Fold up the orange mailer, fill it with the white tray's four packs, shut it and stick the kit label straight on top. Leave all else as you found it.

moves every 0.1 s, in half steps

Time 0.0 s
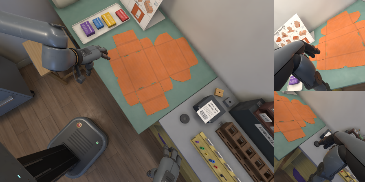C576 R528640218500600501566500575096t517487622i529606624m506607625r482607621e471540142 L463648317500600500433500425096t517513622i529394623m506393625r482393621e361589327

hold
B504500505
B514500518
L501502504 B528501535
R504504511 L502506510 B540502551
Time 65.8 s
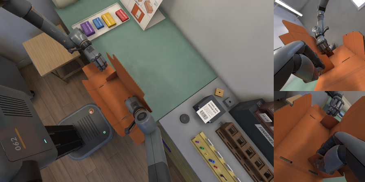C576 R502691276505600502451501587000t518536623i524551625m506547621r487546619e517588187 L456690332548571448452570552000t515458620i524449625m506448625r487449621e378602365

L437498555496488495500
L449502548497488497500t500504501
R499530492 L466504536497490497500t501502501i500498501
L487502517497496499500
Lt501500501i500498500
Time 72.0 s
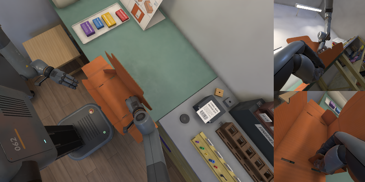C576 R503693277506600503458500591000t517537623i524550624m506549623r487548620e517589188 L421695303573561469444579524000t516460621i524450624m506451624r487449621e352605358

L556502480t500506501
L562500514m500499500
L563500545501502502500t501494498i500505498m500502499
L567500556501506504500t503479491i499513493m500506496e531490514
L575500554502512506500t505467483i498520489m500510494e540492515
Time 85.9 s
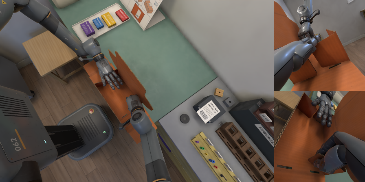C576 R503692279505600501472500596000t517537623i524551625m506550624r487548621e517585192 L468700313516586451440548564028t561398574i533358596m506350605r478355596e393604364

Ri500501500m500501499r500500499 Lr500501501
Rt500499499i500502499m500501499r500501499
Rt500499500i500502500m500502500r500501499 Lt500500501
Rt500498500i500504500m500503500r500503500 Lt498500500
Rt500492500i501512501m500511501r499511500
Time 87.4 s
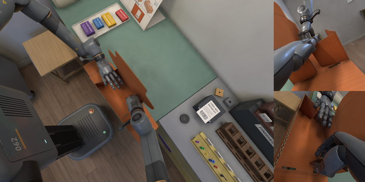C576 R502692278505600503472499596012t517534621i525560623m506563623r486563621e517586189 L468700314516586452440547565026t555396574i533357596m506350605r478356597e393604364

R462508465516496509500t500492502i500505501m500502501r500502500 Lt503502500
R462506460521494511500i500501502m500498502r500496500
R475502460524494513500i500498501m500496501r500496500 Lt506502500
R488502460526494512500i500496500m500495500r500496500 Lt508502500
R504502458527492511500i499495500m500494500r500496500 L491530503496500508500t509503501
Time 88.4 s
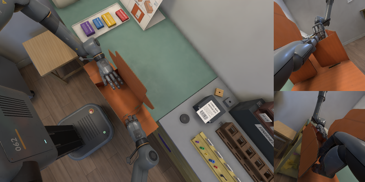C576 R501691254479585548466448578011t517526623i524553625m506552625r487554621e491613151 L468700314516586452440547564027t556396574i533357596m506350605r478355597e393604364

R545502465529494515500t500503500i500498499m500499499r500498500 Lt506502500
R546504479526494512500t500505500r500499500 Lt505502500r500500499
R548506510518496508500t500503501m500500501 Lt505502500
R553508540508498505500t500504501i500500501 Lt506503500
R554510561503498503500t500505500 Lt506502500r500500501
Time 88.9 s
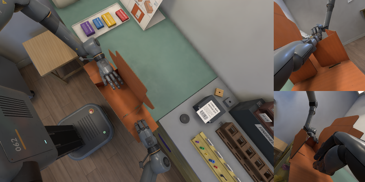C576 R513692253469571563469429564002t517533624i524552624m506551625r487552621e493623158 L468700314516586452440547564027t556396574i533357596m506350605r478356596e393604364

R550510567t500506500 Lt507503500r500499500
R539508554t500506500 L491530503r500500501
R526506537t500505500 Lr500499499
R513504519t501507498i500495498m500498499 Lt505502501r500501500
Rt503521491i499487494m500494497 Lt508503500r500501501
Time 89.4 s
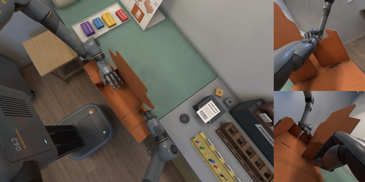C576 R521693265468570564469429563000t517540624i524552625m506551625r487552621e497629170 L468700314516586452440547564027t558397574i533357596m506350605r478354596e393604364

R503502503t503525488i499485493m500492496 Lt507503500r500500499
Rt502517493i499489496m500496498 Lt506503500r500501501
R503502503t501507497i500495498m500499499
Rt501499500i500499499m500501500 Lt505502501r500502502
Ri500499499
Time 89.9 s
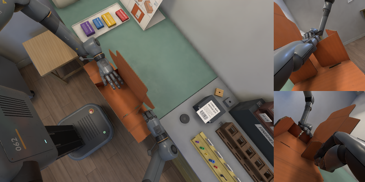C576 R522693265469570564469429563000t516541623i524552625m506550624r487552621e497629169 L468700314516586452440547564028t558397574i533357596m506350605r478356597e393604364

R501502504t500500499
hold
hold
hold
R484500508m500499500
R462498512500498500500 Lr500500501
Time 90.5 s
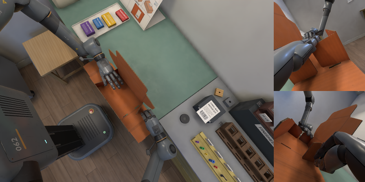C576 R519693266468571563469429563000t516540622i524552625m506550624r487552621e497629169 L468700314516586452440547565028t558397574i533357596m506350605r478357597e393604364

R440500517 Lt505502500
R427500527498498501500
R430502542t501502500i500498500
R444504556500500500500 Lr500500499
R468504558i500498499
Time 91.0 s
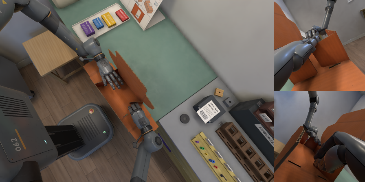C576 R501692276468571563468429563000t517540623i524551625m506550624r487551621e494630166 L468700314516586452440547565027t558397574i533357596m506350605r478356597e393604364

R490502544t501503500i500497499 Lt504502500
R502502512 Lr500500501
R508502480 Lr500501502
R523500458 Lr500501501
R534498447 Lt505502500r500500499
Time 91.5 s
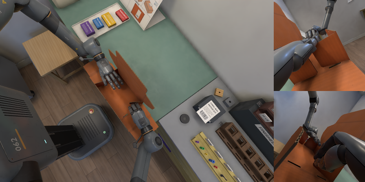C576 R504692272468571563468429563000t517540623i524551625m506550624r487551621e494630166 L468700314516586452440547564027t557396574i533357596m506350605r478356598e393604364

R527496439 Lt504502500r500500499
R511492436
R500490430501502502500 Lt506502500r500500501
R500492423503506501500 Lt508503500
R512496421505512502500t500502499i500498499 Lt507503500r500501502
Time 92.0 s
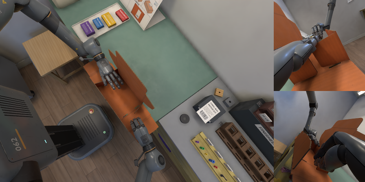C576 R506690252470570565471428563000t517540623i524551625m506550624r487552621e490622154 L468700314516586452440547565027t557397574i533357596m506350605r478355597e393604364

R523502423505514502500 Lr500501501
R524504436503512503500 Lt504502500r501500500
R519502457503508501500 Lt507503500
R511502479
R505502496501502502500t501503500i500497499 Lt506503501r500501501
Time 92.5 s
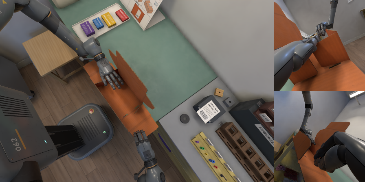C576 R510690238475567570477426563000t516540623i524551625m506550624r487552621e485618147 L468700314516586452440547564027t557397574i533357596m506350605r478355597e393604364

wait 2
Lt504502500
hold
Rt500502499i500498499 Lt503501500
R502502506
hold
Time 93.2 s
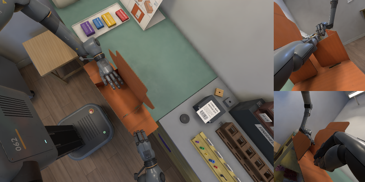C576 R510690239475567570477426563000t516541623i524552625m506550624r487552621e485618147 L468700314516586452440547565027t555396574i533357596m506349605r478356597e393604364

Lt501500500
Lt500500501
Lt499500500
Ri500497499
hold
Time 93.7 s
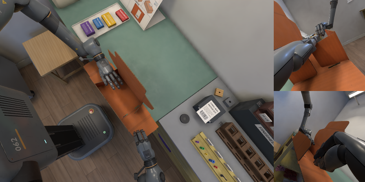C576 R510690239475567570477426563000t516541623i524552625m506550624r487552621e485618147 L468700314516586452440547565026t552395574i533357596m506349605r478356597e393604364

R494502494500502500500 Lt501500501
R478504480503508501500 Lt502501501
R459508464505516502500 Lr500500499
R440510447508524504500
R429514456508522504500
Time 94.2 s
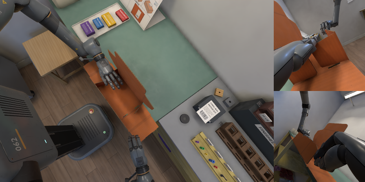C576 R501691231483564575486423562000t516540623i524552625m506550624r487552621e477614140 L468700313516586451440547564026t551395574i533357596m506349605r478356597e393604364

R425524480507514502500 Lt501500500r500501501
R433524516504508501500
R447516547
R473508561 Lr500501501
R511504560498498501500 Lr500501501
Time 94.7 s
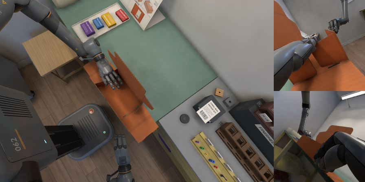C576 R485695236488561578490421560000t516540623i524552625m506550624r487552621e468618137 L468700313516586452440547565026t551395574i533357596m506349605r478357597e393604364

R541502555496494501500
R561502557494490500500 Lr500500501
R562500565493484498500
R552496573491476499500 Lr500500501
R534492577489474498500 Lt502501501r500499499
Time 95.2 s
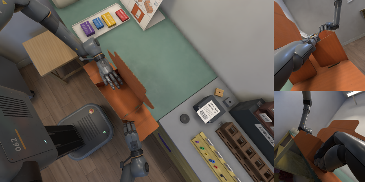C576 R498694252479565573482424562000t516540623i524552625m506550624r487551621e481625148 L468700313516586452440547565025t551395574i533357596m506349604r478357598e393604364

R512488581488474496500
R485492576490478497500t501503499 Lr500499499
R456500561493484498500
R442504545497490499500t501504499i500501501m500502501
R447508524
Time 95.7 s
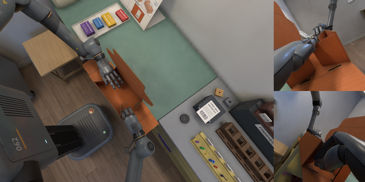C576 R492693269468571563468429563000t516539623i524550624m506550624r487552621e490628159 L468700314516586451440548564026t553395574i533357596m506349604r478355596e393604364

R472508504
R504506499
R533504492
R551500482 Lt501500500
R553498464
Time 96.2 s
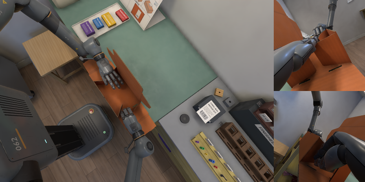C576 R494694267468571563468429563000t516540623i524551625m506550624r487552621e490628159 L468700314516586452440547565026t553395574i533357596m506349604r478355596e393604364

R543498444 Lt501500499
R533498426
R525496416
R514494416502504499500t500500499i500501499m500502500r500502500 Lt499500500
R504492418504510499500t500492500i501510501m500509501r499510501 Lr500501501
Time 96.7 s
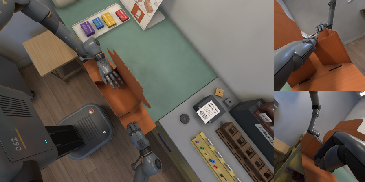C576 R501692247469570564469429563000t516540623i524551625m506550624r487552621e488619150 L468700314517586452440547565026t553395573i533357596m506349604r478355596e393604364

R498492418508518499500t501483501i502517501m500523503r498517501
R490490421512524498500t501481501i502522501m500517500r498519500e462456454 Lt499500501r500501502
R486490426512526498500i501515499m500514499
R487490430512526498500m500507499r499507499
R490492444509522497500 Lr501503503
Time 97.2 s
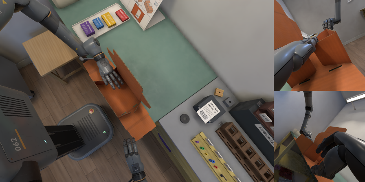C576 R499689224486564576481423561037t517520624i526574625m506573625r485573621e477607138 L468700314517586452440547565026t551395574i533357596m506349604r478355597e393604364

R493496462508516497500m500502500
R497498480
R502502493502502499500 Lr500500499
Lt501500499r500499498
hold
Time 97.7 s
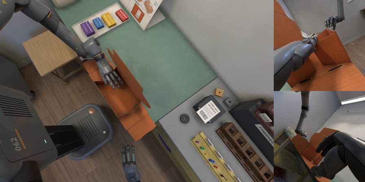C576 R498688218494561579484421559039t517519624i526574625m506575625r485574621e474605136 L468700314516586452440547565026t551395574i533357596m506349604r478357598e393604364

Lr500499499
R501510502501502502500t500498500i500502500m500502500r500502500 L493524498496500508500m500497497
R499524498502506499500 L494520500498500507500r500499500
R495548491504512499500 L494516500498500505500
R491576482506518498500 L494510500499500503500t500500501m500499498r500500501
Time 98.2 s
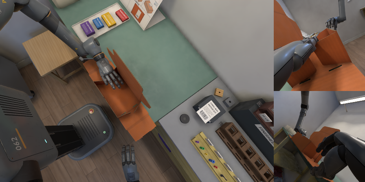C576 R498694217497560580486420559042t517518624i526576625m506576625r485576621e472610136 L468700314517587453440547565027t552395573i533357596m506347601r478355596e392604364

R489594483507520495500 L494508500m500500499
R491598488507520495500 Lm500501500
R502586506505516496500 Lt501501500r501503503
R514568527503508497500 L496510501t502501500r501504503
R524544542 L496512501498500501500r501502502
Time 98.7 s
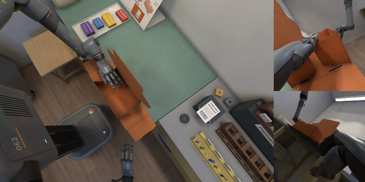C576 R498717217512554583492417555043t517517624i526576625m506577625r485576621e464633145 L468700314517587453440547565027t552395574i533357596m506347601r478358600e393604364

R527520550497496499500 L497514503502500499500t501500500r500498497
R525504544497494499500 L497516503505500496500r500498497
R518498532498496501500 L498520505506500494500r500497497
R509500518 L498522505506500494500r500499499
R503500509500498500500 L495524504504500494500t502501500
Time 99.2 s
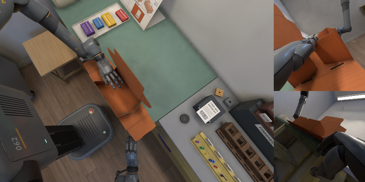C576 R503719227509555583490417555043t517517624i526576625m506577625r485576621e468638151 L470701315521587456442548566026t552395574i533357596m506347601r478355596e391605364

L495526504505500496500r501500500
R503500501
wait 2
Lt503501501
Lr500501501
hold
R500500500 Lt503502501
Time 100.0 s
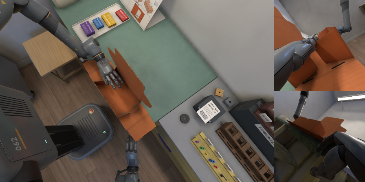C576 R503719227509554584490417555043t517517624i526576625m506577625r485576621e468638151 L470701315523587456443548566026t551395574i533357596m506347601r478356597e391605364

Lt503502501
hold
hold
R501492502497496499500t500498500i500502500m500502500r500502500 L492528503
R499480504495488498500 L492530503506502498500
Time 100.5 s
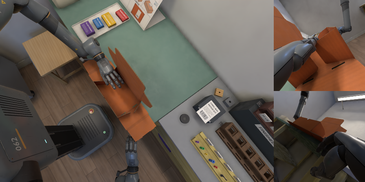C576 R503718227508555583489418555043t517517624i526577625m506577625r485576621e469637150 L470701315523587456443549566027t551395574i533357596m506347601r478356597e391605364

R501468508490480497500t500498500r500503500 L492530503507500495500t503501501
R501458515488474496500t500498500i500502500m500502500r500503500 L491532505r500500501
R499450520488468496500t500496500i500503500m500503500r500506500 L491530505
R499450526488466496500i500503500
R500450534488466496500r500505500 Lt505502500r500500501
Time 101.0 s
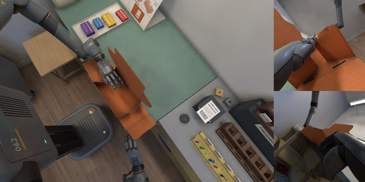C576 R501707231490563577471424558051t517513624i527580625m506581625r484581621e478626147 L470701315525587457444549567026t550394574i533357596m506347601r478355597e391606364

R502450542489468500500t500498500i500502500m500502500r500504500
R502446548491474505500t500497500i500504500m500507500r500504500e547468517 Lt506502500
R504440552493480511500t500499500i500501500m500508500r500499500 Lt504501501r500501500e506510498
R505436554495486515500t500497500i500503500m500512500r500501500 Lr500499499
R506436553497488516500t500498500i500502500m500509500r500499500 Lr500500499
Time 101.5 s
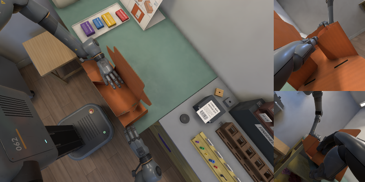C576 R501692242470567568462426556055t517510624i527582625m506582624r484585621e489617150 L471701316526587459445549568027t553395574i533357596m506347601r478357599e391606364

R510440556500490517500t500497500i500505500m500509500r500502500 Lt504502500r500498497
R513444559502490516500i500505500m500508500 Lt506503500i500501500r500499498
R511452564505492513500 Lt506502500
R503462567505496509500t500500499i500499500m500498500r500499500 Lr500500499
R496480572503498503500t499505500i500497500m500498500r500496500
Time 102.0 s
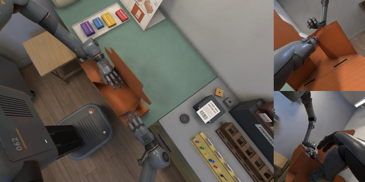C576 R502677257456561566466421551069t518504624i527587625m506592624r484586621e495618157 L471702316526587459445548568026t553395574i533358596m506347601r478355596e390606364

R493496569t499509500i500495500m500497500r500499500 Lt505502499r500501500
R495502544t499511500i500495500m500498500 Lt507503499
Rt500510500i500495500m500497500 Lt507503499r501502502
Rt500497500i500502500m500496500 Lt506502500
R501502502t500493500 Lt506502500
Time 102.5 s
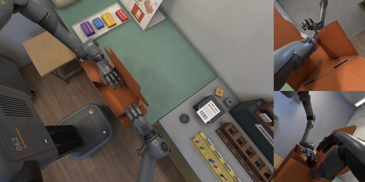C576 R501676266456561566466421550053t517514624i527581625m506587624r484585621e497621161 L470702315526588459445548568027t554396573i533358596m506347601r478357597e390606364

Rt500491500 Lt504501500
Rt500494500i500502500 Lt502500500r500500501
R503504503
Lt500500501
R501504504 Lt498500501r501501502
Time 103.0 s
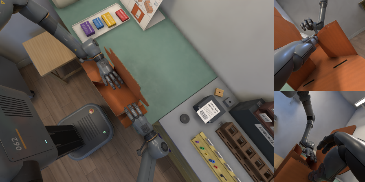C576 R501676266456561566466421551063t517506624i527585625m506585624r484585621e497621161 L470702315527587459445548568027t554395574i533358596m506347601r478356597e390606364

hold
Rt499500500
Lr500499500
Rt500501500 Lt500499500
R503500501497500499500t500505500i499494500m500495501r501494500
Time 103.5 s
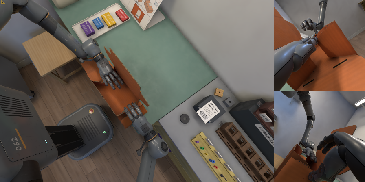C576 R501677267456561566466421551063t517506624i527585625m506585624r484585621e497622161 L470702316527587460445548568026t552395574i533358596m506347601r478355597e390606364

R502498499492500496500t500511500i499489500m500489501r501489500 Lr500499499
R498492494486502490500t500512500i499488500m500488500r501488500 Lt500501500i500499500r501500500
R496486489478502487500t500511500i499489500m500488500r501489500 Lt502501500
R495482487473502484500t501510500i500495500m500494500r500495500 Lt501501500
R494482489472502482500t501502500i500499500m500499500r500496500 Lt505502499r501500500
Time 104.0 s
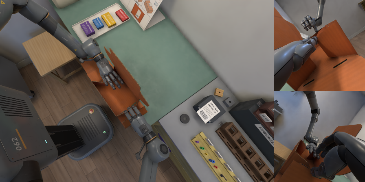C576 R500674264464575555460434563035t516519624i526570625m506570625r485570621e497611156 L470702315527587460445548568027t552395574i533357596m506347601r478355596e390606364

R492488495470500481500t501505499i500496499m500498499 Lr500500499
R488494502470500481500t501513497i499490498m500494498 Lt504501500
R486498507470502481500t502521495i499486497m500492498 Lt504501500r500501501
R483502512470502483500t499501501i500502501m500500501 Lt505501500r501502502
R480502516470502481500t499493502 Lt501500500
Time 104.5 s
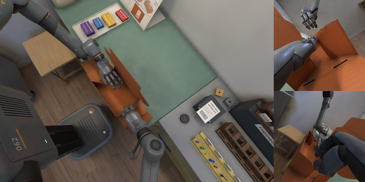C576 R496673263479593531451462579011t518535621i525560623m506564623r485569621e500599156 L470702315527587459445548568027t553395573i533357596m506347601r478355596e390606364

R481504518470502481500 Lr501502502
R483504517470502483500 Lt499500500r501502502
R483504517470502483500 Lr501502503
R486510514475502484500 Lt500501501
R491518510481502488500e526482542 Lt502500501
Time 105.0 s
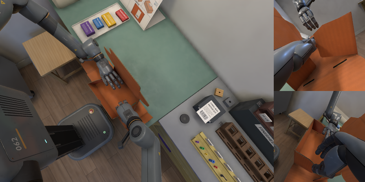C576 R492675266497600506449494586026t517525623i525568625m506568625r485569621e508591166 L470702316527587460445548568027t552395574i533357596m506347601r478358599e390606364

R494528506487500494500 Lt503500500r500499499
R499536504 Lt504501500
R503538501 Lt503501500r500498498
R503538501
R503532501
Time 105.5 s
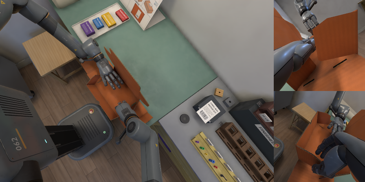C576 R491684266500600500449500586026t517525623i525568625m506568625r485569621e511594171 L470702316527588460445548569028t558397574i533357596m506347601r478355597e390606364

R501522502
R503514501
hold
R501502504
Rt500503500i500497500m500497500r500497500
